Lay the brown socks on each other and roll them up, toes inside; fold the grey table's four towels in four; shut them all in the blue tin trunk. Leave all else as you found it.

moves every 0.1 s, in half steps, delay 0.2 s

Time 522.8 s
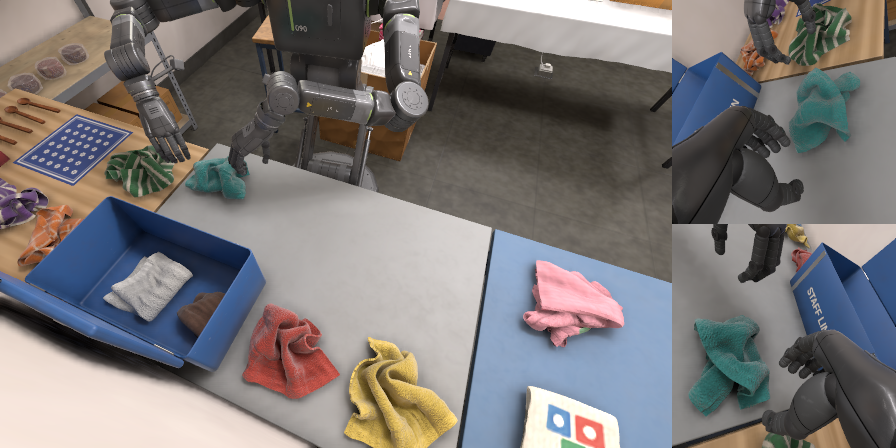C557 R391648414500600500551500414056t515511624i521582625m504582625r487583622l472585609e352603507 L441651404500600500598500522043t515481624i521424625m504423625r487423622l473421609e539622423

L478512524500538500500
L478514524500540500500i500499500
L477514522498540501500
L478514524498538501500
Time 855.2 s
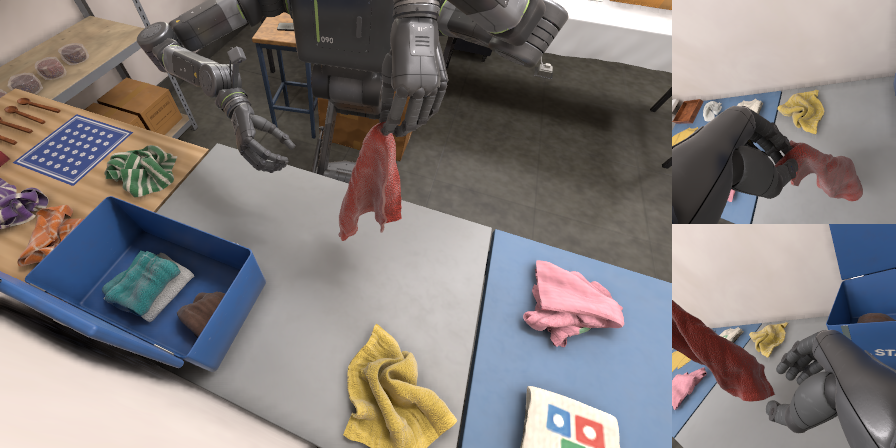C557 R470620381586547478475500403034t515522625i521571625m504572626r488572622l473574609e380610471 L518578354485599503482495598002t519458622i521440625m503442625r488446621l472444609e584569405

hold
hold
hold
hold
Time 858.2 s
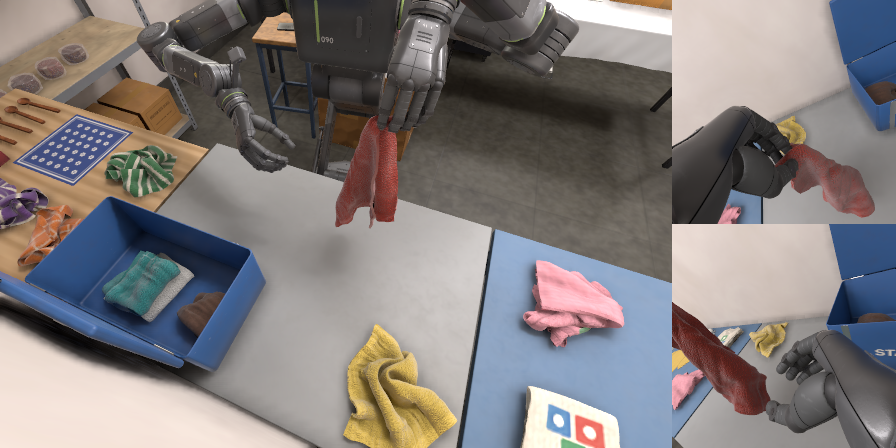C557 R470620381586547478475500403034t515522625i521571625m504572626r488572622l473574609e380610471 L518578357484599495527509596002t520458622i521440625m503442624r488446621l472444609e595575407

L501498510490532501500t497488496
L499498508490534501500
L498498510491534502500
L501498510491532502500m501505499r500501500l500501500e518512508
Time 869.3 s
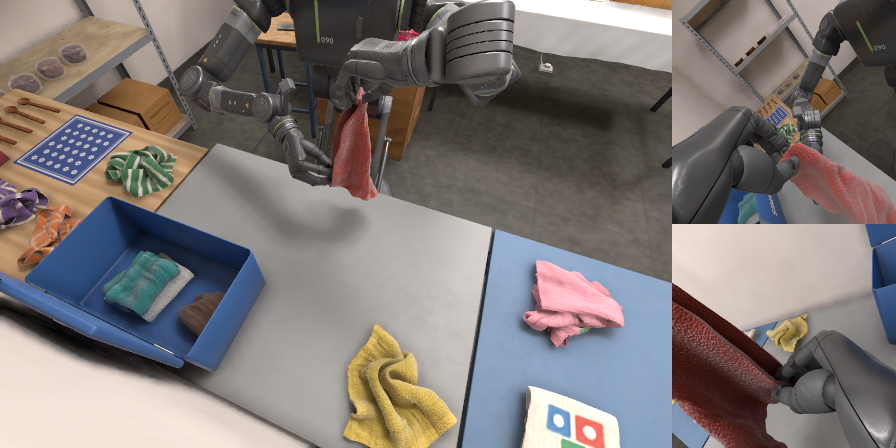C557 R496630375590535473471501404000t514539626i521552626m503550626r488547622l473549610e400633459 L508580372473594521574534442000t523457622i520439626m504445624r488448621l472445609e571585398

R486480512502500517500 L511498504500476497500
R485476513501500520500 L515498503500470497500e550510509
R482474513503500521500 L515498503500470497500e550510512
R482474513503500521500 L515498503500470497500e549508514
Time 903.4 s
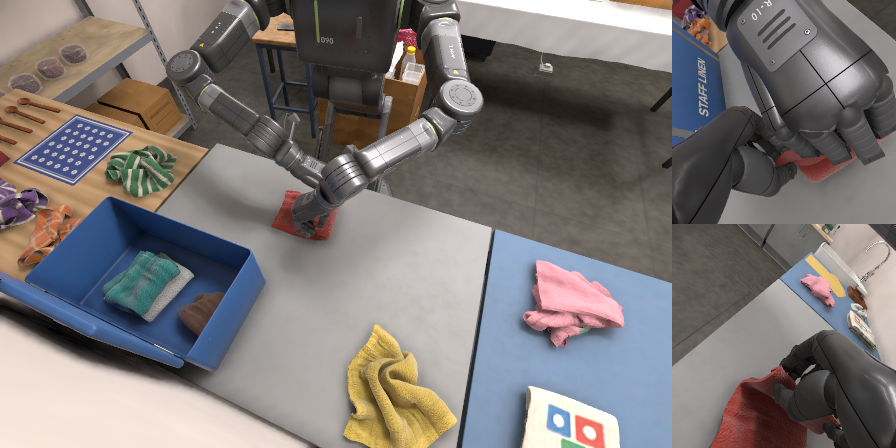C557 R492661383516599495594483471005t516543622i520563625m504562625r487557622l473558610e404614444 L485661361517598495594483472004t516460623i520441625m504442625r488447621l473445610e561606399

R469510516498500491500 L465510517498500491500
R469510516498502494500 L465510517496502493500
R469512516498502494500 L465510517496502493500
R470512518498502494500 L466512516498502494500
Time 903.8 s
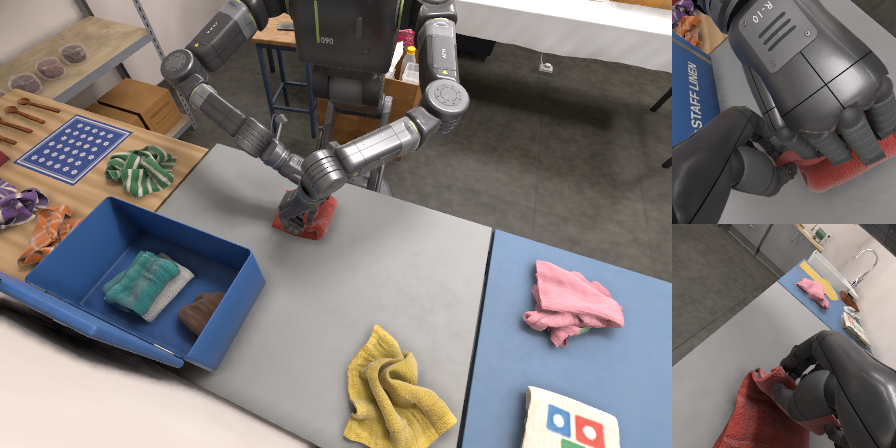C557 R484663387523597493593476471004t516543621i520563625m504562625r487556622l473558610e397618452 L477663364522597493593477471004t516460623i520441625m504442625r488448621l473445610e551606399

R473514515499500493500 L469514516498500494500
R475516514498500494500 L472516514498500494500
R479520513499500496500 L474518512
R479520513 L476520512499502498500
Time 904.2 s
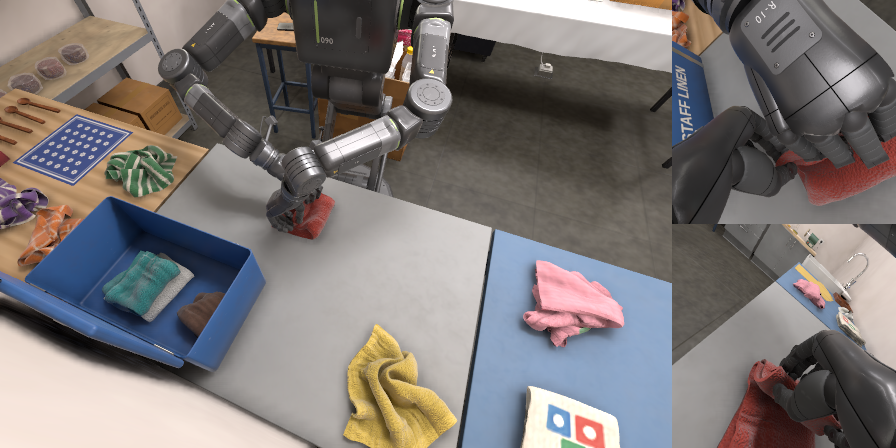C557 R479665389526596492591473470004t516543621i520563625m504562625r487556622l473558610e394620456 L471665367526596491591472470004t516460623i520441625m504442625r488448621l473445610e545606400

R481520511500502497500 L478520511499502498500
R484518512 L482518510
R488512508 L485512507499500498500e477498507
R494508505499500498500 L491508505
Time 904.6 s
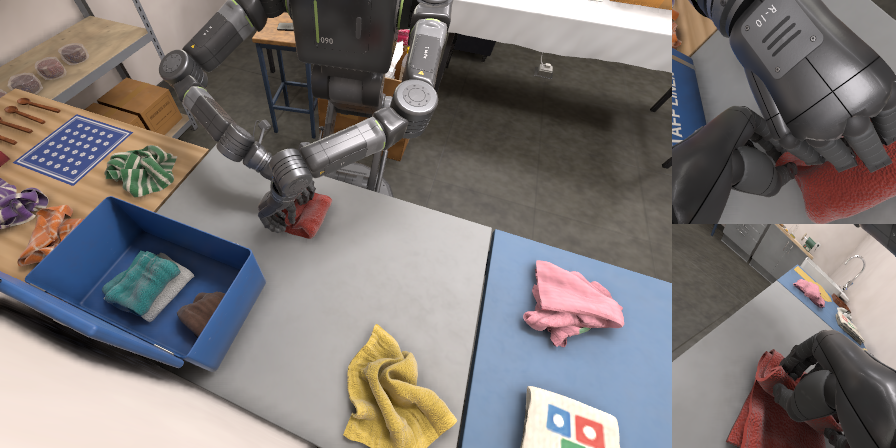C557 R474670391529595491591470470004t516543621i520563625m504562625r487556622l473558610e391623461 L465670369528595491591470470004t516460624i520441625m504442625r488448621l473445610e539608402

R498504504
hold
hold
Li500514495
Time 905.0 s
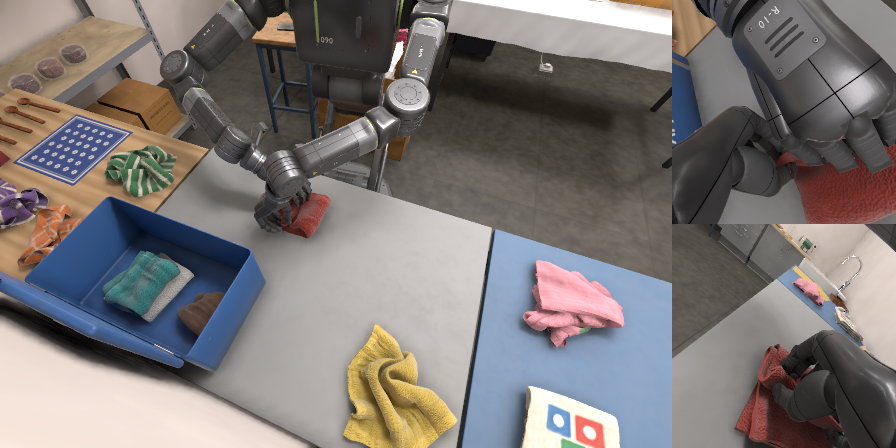C557 R472672392530595490590469470004t516543621i520563625m504562625r487556622l473558610e391625463 L463672370529595490590469470004t516460624i520441625m504442625r488448621l473445610e536608403

R501498502t501508497i500490497m500496498r500503500l499503500 Lt501486494i500508497m500502499r500496501l499496500
R500498503t500493501i500499499m500503499r500509500l499509500 L501500502t499502499i501498499m500494500r500491500l500494500
Rt499483503i500505500m500507500l500508500 Lt499514501i501491500m500489500r500487500l500487500
Rt499482502i500507500m500508500r500509500l501508500 Lt499516501i501490500m500490500r500491499l500490500
Rt500486501r500506500l500507500 L501498502t499515501i500492500r500491500l501492500
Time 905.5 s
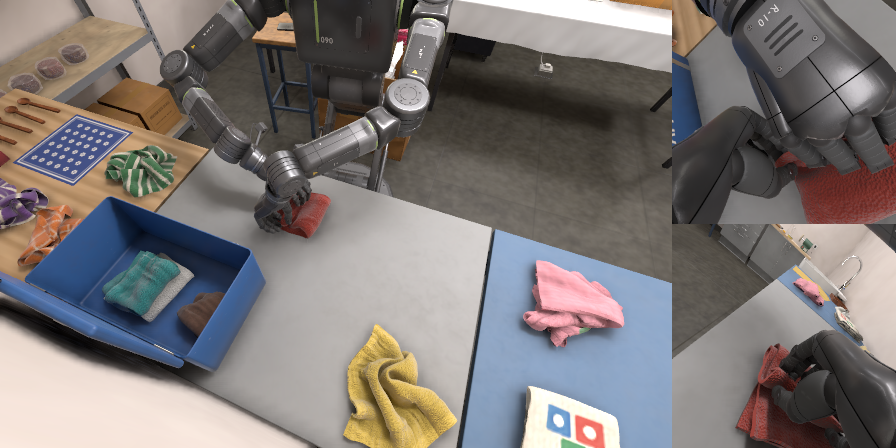C557 R472672392530595491590469470010t516538622i521563625m504563625r487562622l472564610e390625463 L463672370529595490590469470009t516462623i521439625m504438625r488441622l472440610e536608403

Rt500495500m500502500 Lt499505500i500497500m500498500l500495500
hold
Rt500501500i500499500 Lt500498500i500501500
R501498502 L500496503
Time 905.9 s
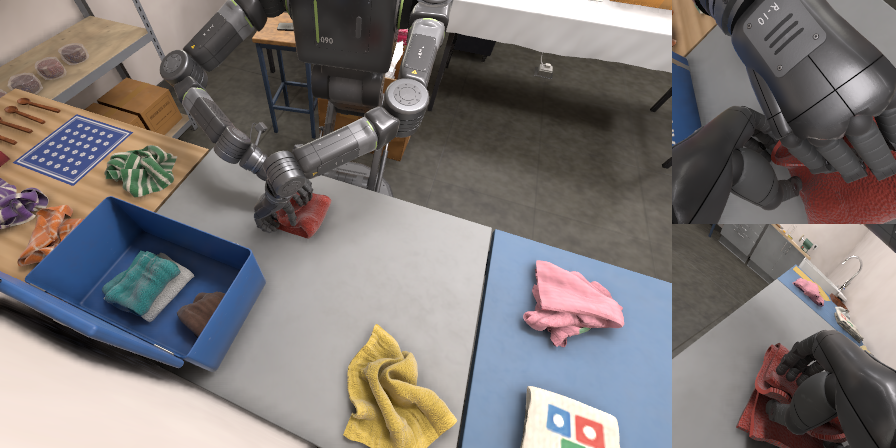C557 R472672392530595491590469470032t515523624i521570625m504570625r487570622l472572610e390625464 L463672370529595490590469470032t515477624i521430625m504430625r488431622l472429610e536608403

R497498503t500501500r500498500l500498500
R495498504t500505500i500498500m500499500r500495500l500494500 L497496503
R495498504t500508499i500496499m500498500 L495498504
R497498503r500496500e497492500 L495498504
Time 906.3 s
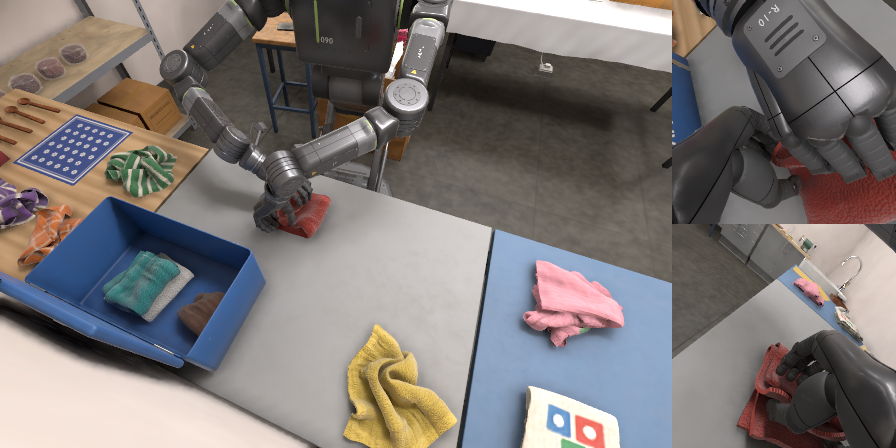C557 R471672392530595491590469470030t515524624i521569625m504570625r487569622l472571610e390625464 L462672370529595490590469470030t515476624i521431625m504430625r488430622l472429610e535608403

R497498503t500503500m500498500r500497500l501498499 L495498504
R495496504t500499500l501498499 L495498504
R495496504r500498500l500498500 L494496505
R493492504m500499500 L494492505
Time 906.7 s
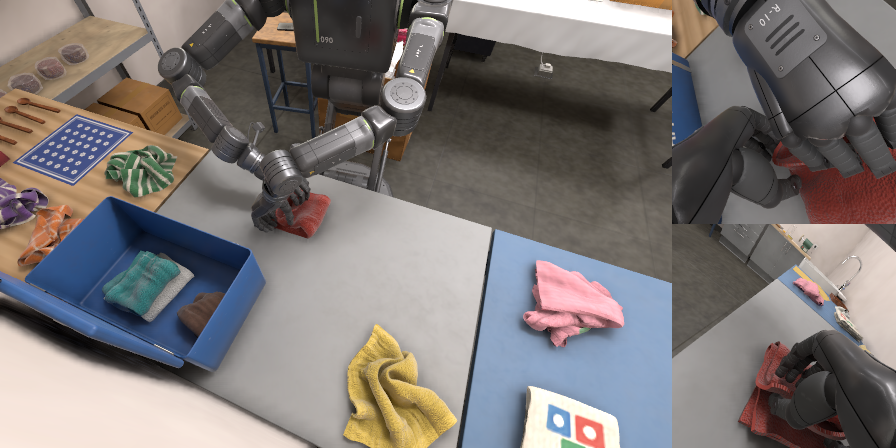C557 R470672393530595491590469470021t515531624i521565625m504568625r487563622l473565609e389623464 L461672370529595490590469470030t515476624i521431625m504430625r488430622l472429610e534608403

R491490505t500499501i500500501 L491490505
R487488506t500498501 L490488506
R485484507l500499500 L487484506
R487480506t500501500i500499500m500499500r500498500l500498500 L485480507
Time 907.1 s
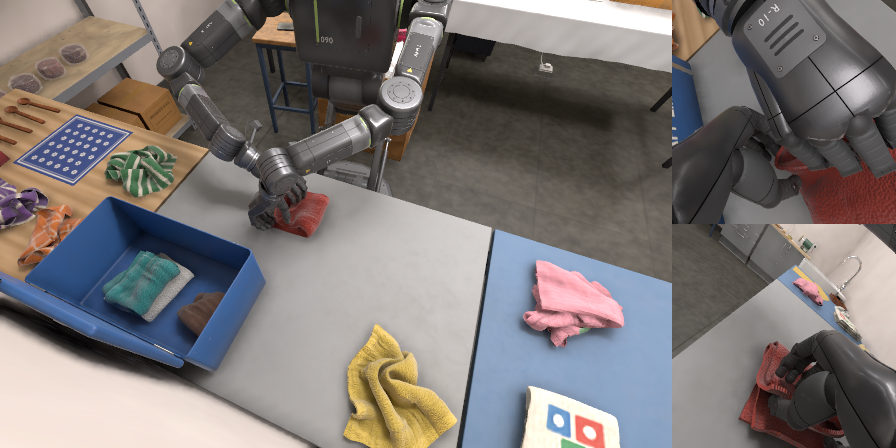C557 R468671394530595491590469470023t515528624i521566625m504567625r487562622l472564609e388623466 L459671371529595490590469470030t515476624i521431625m504430625r488430622l472429610e532607404

R488476505t500501500 L488476508
R491472505 L491470505
R494466505m500499500 L493466504
R494466505 L494466505
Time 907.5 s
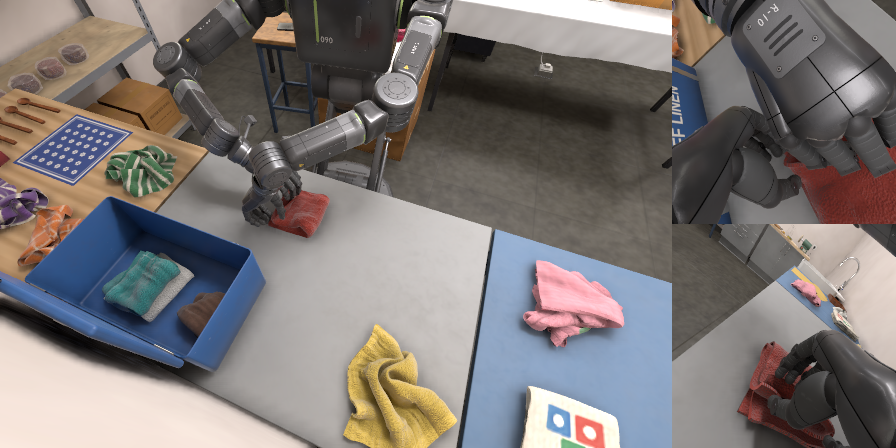C557 R465667394530595491590469470022t515529624i521565625m504566625r487560622l472562609e386621467 L456667372529595490590469470030t515476624i521431625m504430625r488430622l472429610e530606405

R494468502t500495500i500504500m500504500r500508500l501508500 L497468505
R497474503 L498474504
R500482503r500508500l500508500 L500482503
Rt500499500 L500490503
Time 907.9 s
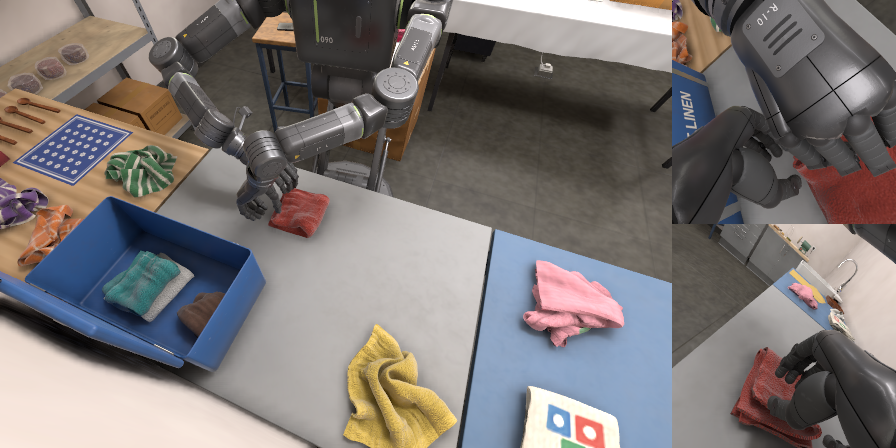C557 R463661395530595491590469470026t515526624i521567625m504567625r487564622l473566609e384618468 L454661373529595490590469470030t515476624i521431625m504430625r488430622l472429610e529603404

R501496502
hold
hold
hold
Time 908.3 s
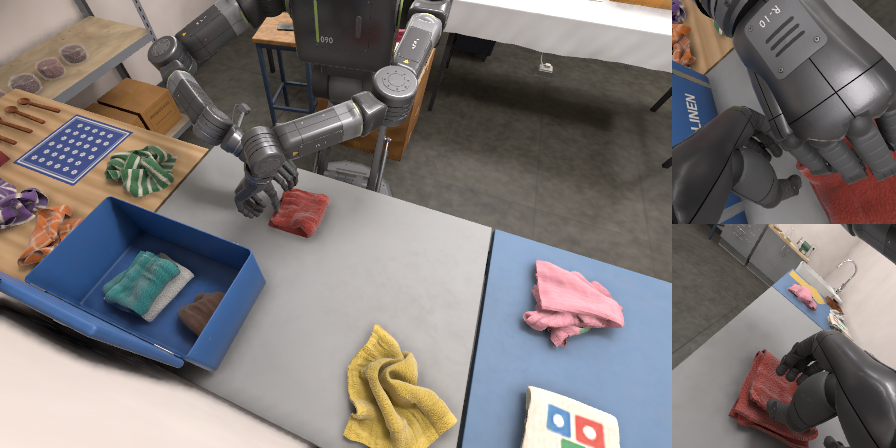C557 R463660395530595491590469470030t515524624i521569625m504570625r487570622l472572609e384618469 L454659373529595490590469470030t515476624i521431625m504430625r488430622l472429610e528602404

L504498502
R504498499 L507498502
hold
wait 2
R503494503500500503500t500497500i500503500m500502500r500503500l500503500 L510494497
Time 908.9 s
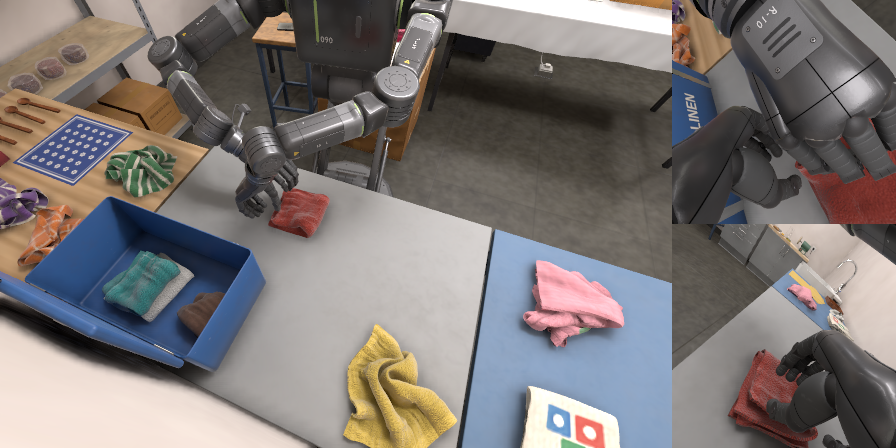C557 R463660395530595491590469470030t515524624i521569625m504570625r487570622l472572609e384618468 L454659373529595490590469470030t515476624i521431625m504430625r488430622l472429610e529602404

R502492506t500492500i500509500m500508500r500508500l500508500 L523488490501496502500
R502486506502500506500t500489500i500512500m500511500r500511500l500511500 L541480480501492504500
R502482506502500509500t500491500 L555474471501490507500e558490479
R501478507503500510500 L567470464501488507500e567488479
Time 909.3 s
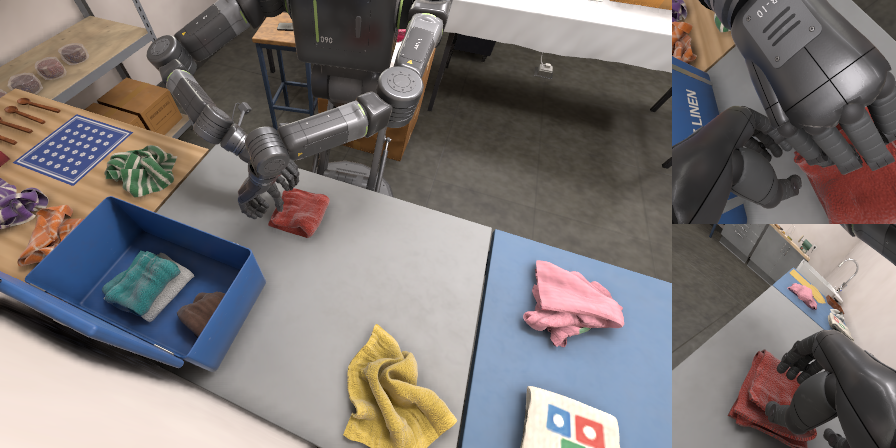C557 R463659395528595491590470470041t515519624i521575625m504575625r487575622l472578610e384617468 L457658371529595491591470471030t515476624i521431625m504430625r488430622l472429610e531602403

R501478510503502510500 L571468463502488509500e568488481
R499478508503502510500 L571466463502486509500
R501478507503500510500 L572468464502486509500
R504482502505500512500 L573472469502482509500
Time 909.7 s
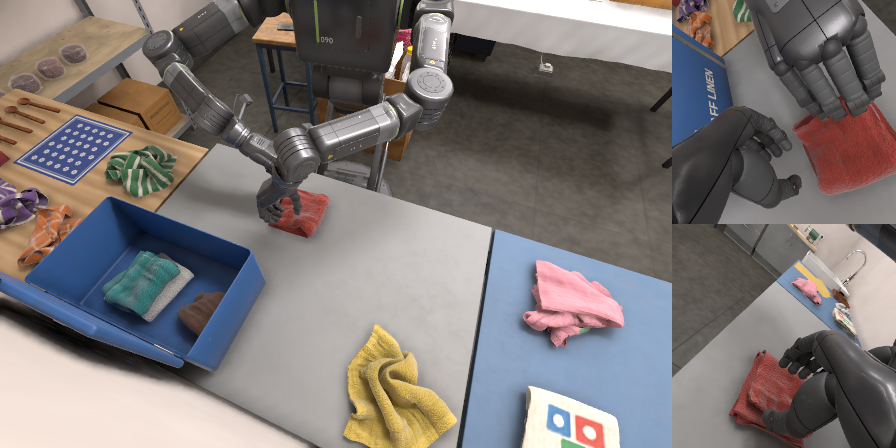C557 R463655397522597493592477468054t515513624i521581625m504581625r487581622l472583610e383613467 L470653364524597494594475478030t515476624i521431625m504430625r488430622l472429610e545600399

R510486497505500512500e508476475 L577474473501478510500
R515492490503500513500 L578480480499472511500
R515494484502500511500 L579484485499468511500
R517496483503500510500 L580484489499466511500e598498516
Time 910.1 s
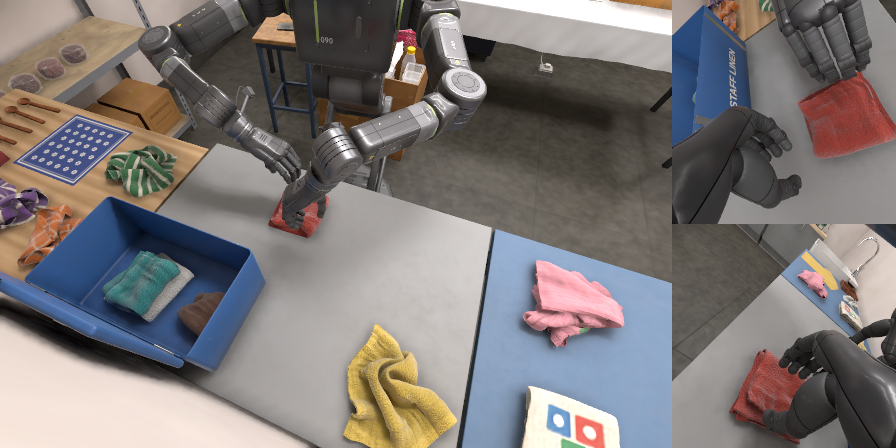C557 R464652396513599496594487468054t515512624i521581625m504581625r487581622l472583610e384608462 L486647358517599498598483494030t515476624i521431625m504430625r488430622l472429610e565599398

R516498481505500512500 L580484489498466513500
R518498482505500512500 L579484490498466513500
R517498480503500513500 L579486490500466513500
R516498481503500513500 L577486492500466513500
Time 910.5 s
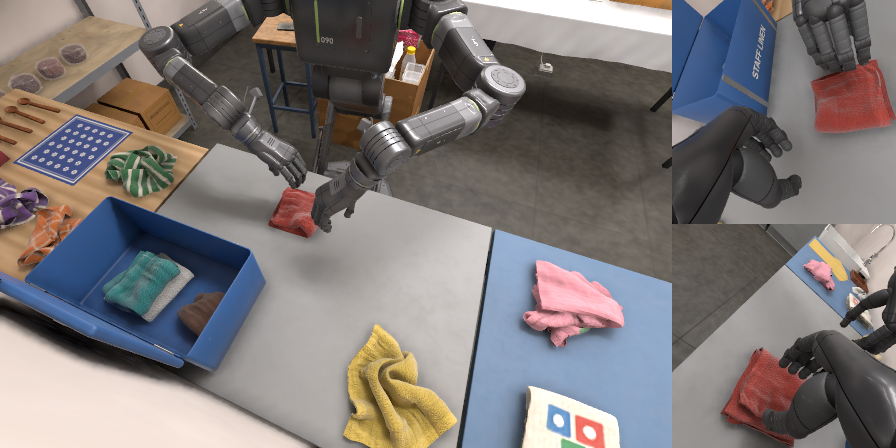C557 R466652393506600499594494467054t515512624i521581625m504581625r487581622l472583610e388606457 L500645356510600499598491515030t515476624i521431625m504430625r488430622l472429610e580599401

R517498483503500513500 L576486493498468513500
R520500480503500510500 L570488498495468512500
R523504478503500510500 L562488505495466512500e569492541
R524506476503500510500 L554492511494466511500
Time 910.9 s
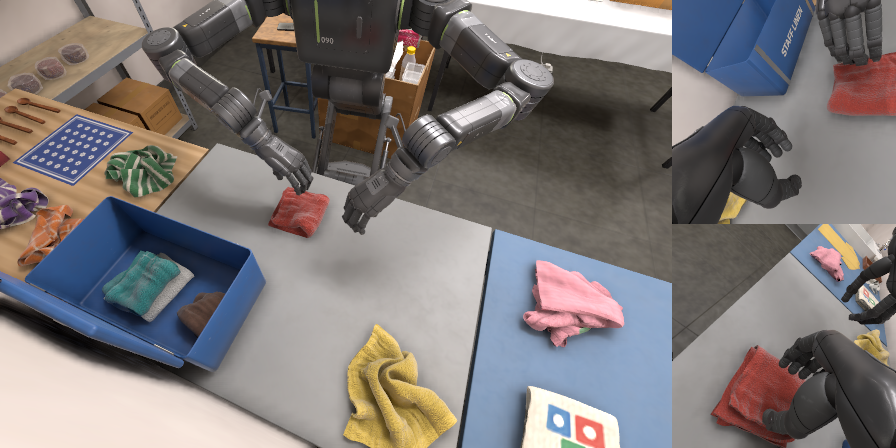C557 R469652389497600501594503467054t515512624i521581625m504581625r487581622l472583610e393604450 L515642354501600499592500538030t515476624i521431625m504430625r488430622l472429610e597600408

R526506478503500513500 L550490515491468511500
R524506476503500513500 L547494518491468511500
R524508476505500512500 L548492516492468512500
R523508478503500510500 L546492516492468512500
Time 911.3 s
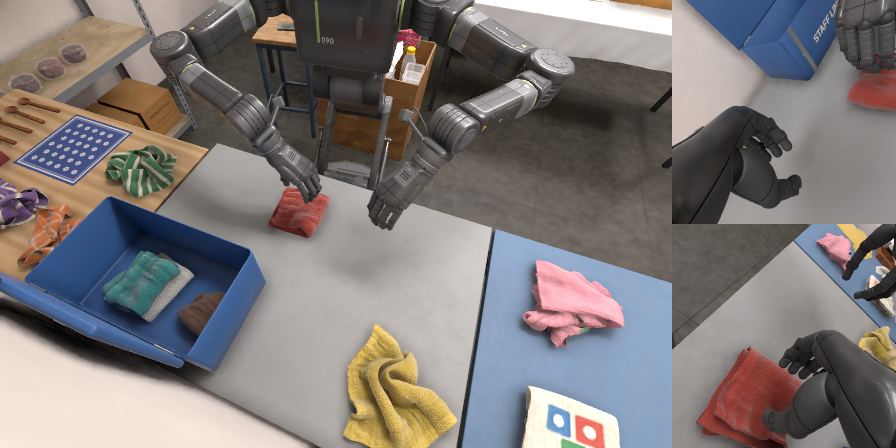C557 R475654383488599505594513468054t515512624i521581625m504581625r487581622l472583610e403602441 L528641356492599492579511561030t515476624i521431625m504430625r488430622l472429610e614599419

R523506480502500509500 L540492516492472509500
R517502486501500507500 L527494513494478508500
R511502491 L518494508497486505500
R503500497500500503500 L510496505
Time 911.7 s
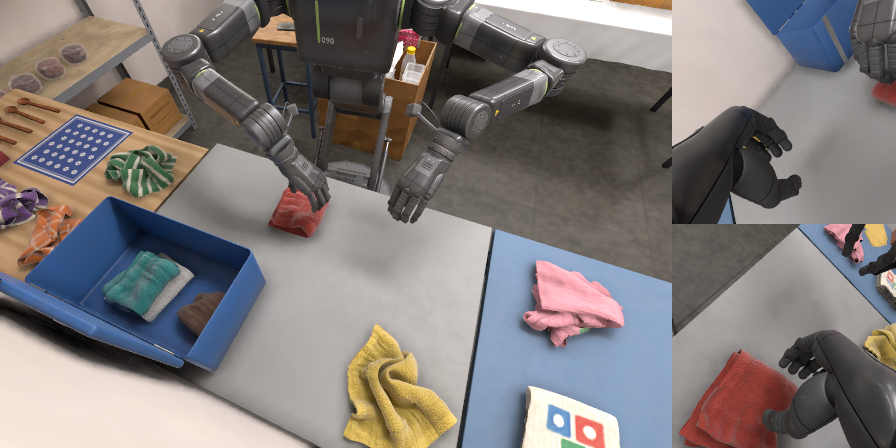C557 R479656379482598507593519468054t515512624i521581625m504581625r487581622l472583610e410601437 L535640358488598485566519573030t515476624i521431625m504430625r488430622l472429610e621598427

hold
hold
hold
hold
hold
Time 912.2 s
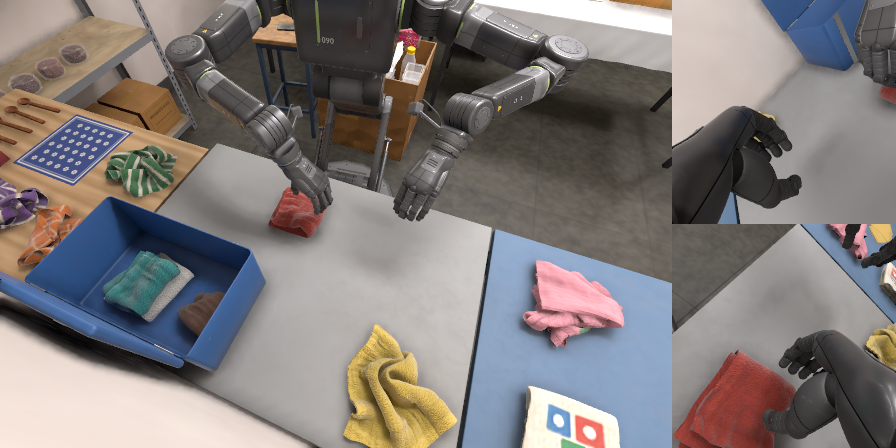C557 R480656378480598507592521468054t515512624i521581625m504581625r487581622l472583610e412601435 L537640359487598484562521576030t515476624i521431625m504430625r488430622l472429610e623598429

R496498501 L494498502
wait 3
R501504504
R504514505499500498500
R508530503499500496500e503510500
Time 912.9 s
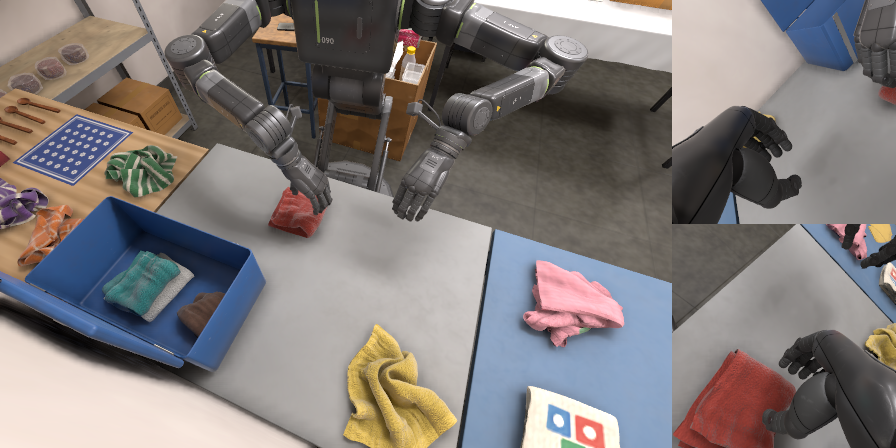C557 R480656378480598507592521468054t515512624i521581625m504581625r487581622l472583610e412601436 L537640359487598484562521576030t515476624i521431625m504430625r488430622l472429610e623598429

R510540502498500494500e504520502
R510546502
R511546504499500496500
R508538503499502496500
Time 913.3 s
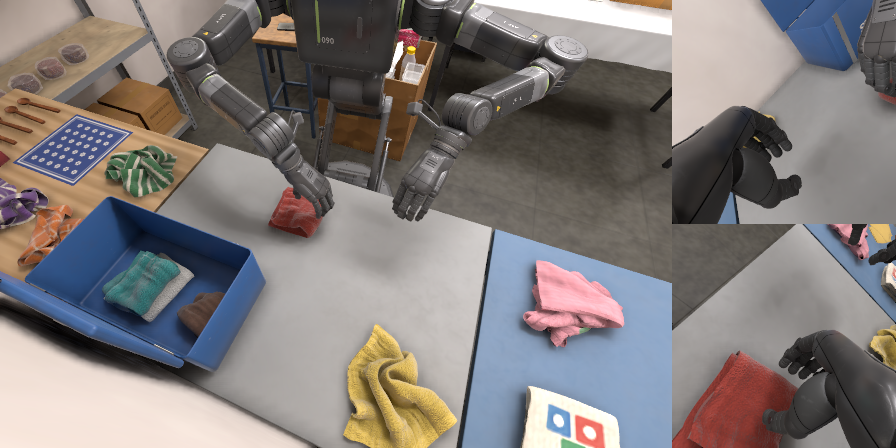C557 R481661378482598507593519468054t515512624i521581625m504581625r487581622l472583610e413603436 L537640359487598484562521576030t515476624i521431625m504430625r488430622l472429610e623598429

R505530503
R501524502499500498500
R500520500
R498516501
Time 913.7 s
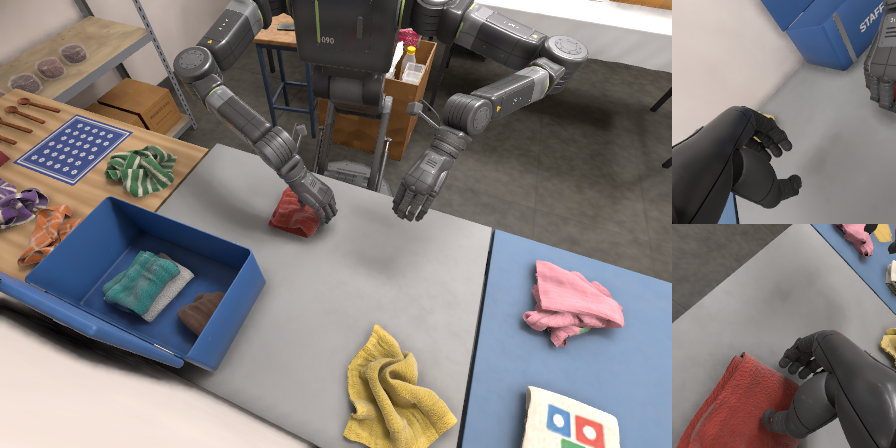C557 R483671378485599506593516467054t515512624i521581625m504581625r487581622l472583610e414610436 L537640359487598484562521576030t515476624i521431625m504430625r488430622l472429610e623598429

R500514503
R500510503
R500508503
hold
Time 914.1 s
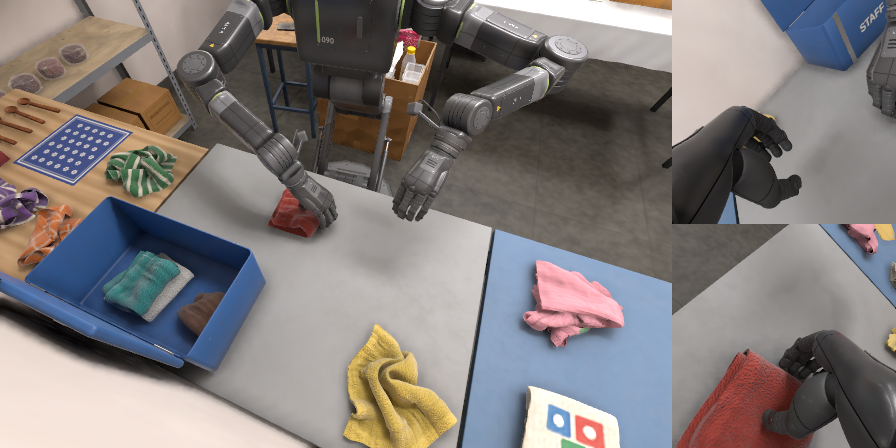C557 R483674378485599506593516467054t515512624i521581625m504581625r487581622l472583610e415611437 L537640359487598484562521576030t515476624i521431625m504430625r488430622l472429610e623598429

hold
hold
R497500503t501504500i500499500m500499500r500495500l500496500
R494500502500500503500t501509500i500496500m500498500r500494500l500494500
R493500504501500504500t501517498i500492499m500496499
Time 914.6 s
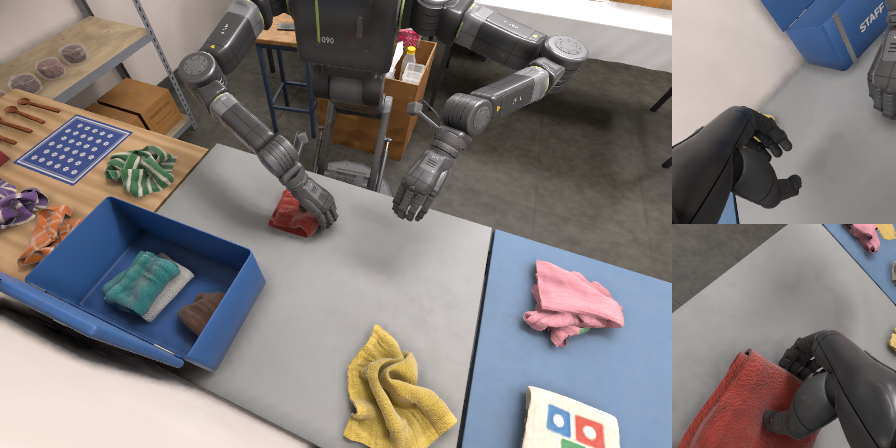C557 R483675378485599506593516467054t515512624i521581625m504581625r487580622l472582610e415612437 L537640359487598484562521576030t515476624i521431625m504430625r488430622l472429610e623598429

R494500505t502525495i500487498m500493499
R495498504501500504500t502524494i500487498m500492499r500496500l500497500
R495498504t501516496i500491499m500493499r500494500l500495500
R495498504501500504500t500505500m500495500r500493500l500493500
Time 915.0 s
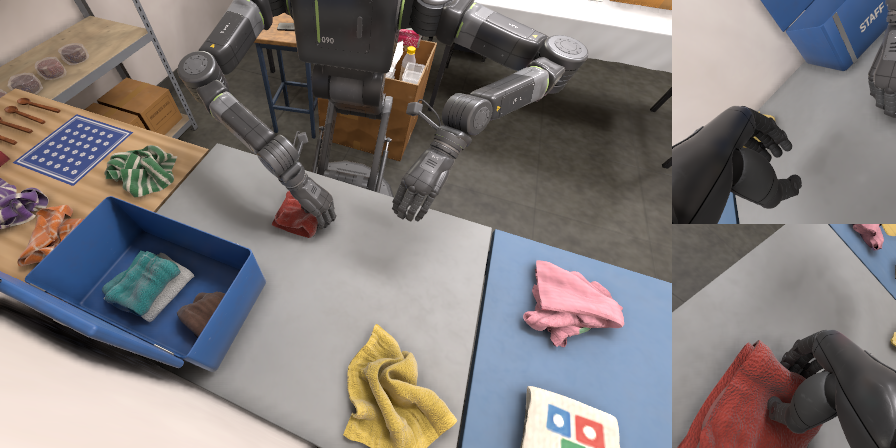C557 R482675379483598506593518467027t516531622i521571624m504575624r487575622l472577609e415611437 L537640359487598484562521576030t515476624i521431625m504430625r488430622l472429610e623598429

R493500504501500504500t500500501i500497500m500496500r500495500l500494500
R493500504501500504500t499497501i500499500m500498500r500498500l500498500
R493500504501500504500t499493502i500501501m500499501
R494500502502500506500t499490503i500502501m500500501r500501500l500502500
